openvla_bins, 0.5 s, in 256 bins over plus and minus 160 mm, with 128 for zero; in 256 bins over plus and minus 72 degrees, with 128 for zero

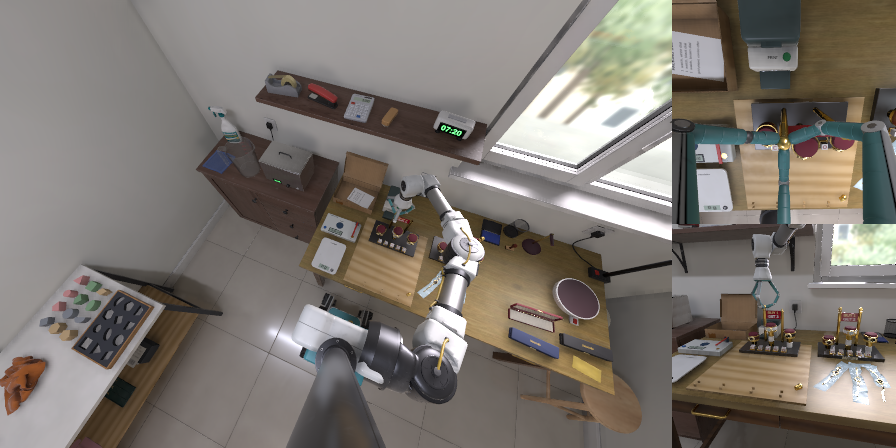R 321 -41 1213, 0 43 90, 60 72 -35, 13, tips 0 -13 166, 11 6 166, -11 6 166. Base. Camera 1259, 0 -42 -91

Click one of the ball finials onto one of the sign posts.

128 128 128 128 128 128 29 128 120 131 137 133 132 119 133 131 128 128 128
